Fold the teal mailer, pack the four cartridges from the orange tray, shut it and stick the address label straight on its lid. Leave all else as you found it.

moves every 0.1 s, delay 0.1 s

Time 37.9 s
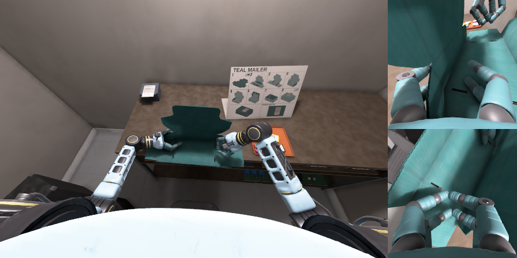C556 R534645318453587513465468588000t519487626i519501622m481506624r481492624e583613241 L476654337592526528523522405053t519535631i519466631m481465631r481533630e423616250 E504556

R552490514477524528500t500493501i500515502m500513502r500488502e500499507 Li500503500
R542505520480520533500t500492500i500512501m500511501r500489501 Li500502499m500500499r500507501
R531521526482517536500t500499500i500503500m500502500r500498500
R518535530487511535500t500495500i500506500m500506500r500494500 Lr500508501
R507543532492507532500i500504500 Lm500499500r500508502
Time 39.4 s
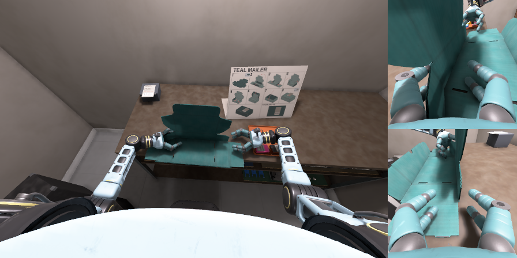C556 R552654331409540509509500600055t519465631i519535631m481535631r481465631e579610258 L476654337592526528523522405054t519535631i519465631m481465631r481533631e423616250 E504556

R470502482t500499500i500501500m500502500r500498500
R475501468
R476500464499500500500i500505500r500495500 Lr500511501
R471500469499503500500
R464501478499507500500i500501500
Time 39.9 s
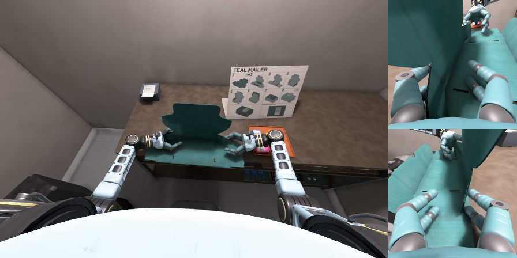C556 R541654323409541507509502600054t519465631i519536631m481534631r481465631e574615245 L476654337592526528523522405054t519535631i519465631m481465632r481535631e423616250 E504556

R456501488499513500500
R451501498500517500500 Lm500500499
R449500509500521500500i500499500
R451500519500522500500 Lr500512501
R461500522500519501500
